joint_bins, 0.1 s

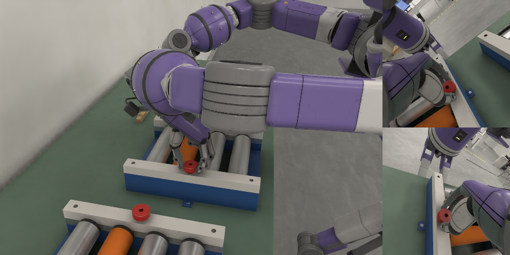R joints 130 31 -113 80 -44 88 67, 474 -122 897, 0 -1 -100, -89 46 -1, 25, tips 10 26 124, 24 66 125, 7 68 125, -10 41 57. L joints 128 21 -110 74 128 -102 -135, 476 106 897, 0 0 -100, 100 -8 0, 25, tips 19 -26 124, 23 -67 126, 6 -65 125, -10 -42 57. Torso joints 367. Base. Camera 357 684 1345, 17 -84 -51, -98 -21 1

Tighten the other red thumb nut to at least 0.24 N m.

132 132 122 133 133 115 139 25 128 128 128 128 128 128 128 128 128 128 128 128 128 125 127 130 121 124 115 24 127 128 128 128 128 128 128 127 129 128 127 127 129 128 128 128
